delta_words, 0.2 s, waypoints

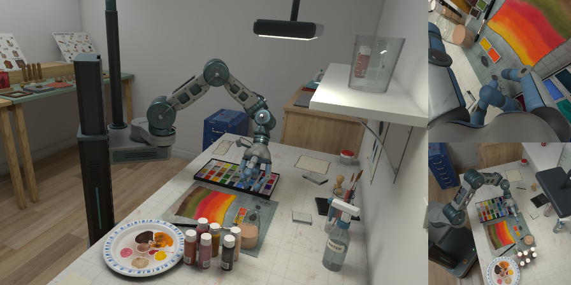R 175 559 969, -19 80 -58, 29 61 74, 84, tips 0 -126 136, 18 0 157, 0 -23 98, -18 0 158. Base. Camera 629, 2 38 93, 100 -6 0

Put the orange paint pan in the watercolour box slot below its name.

R left 20 down 7 near 44 ccw 1 tipleft 1 open 1t500501499i500500500m500500500r500500500 B500500500
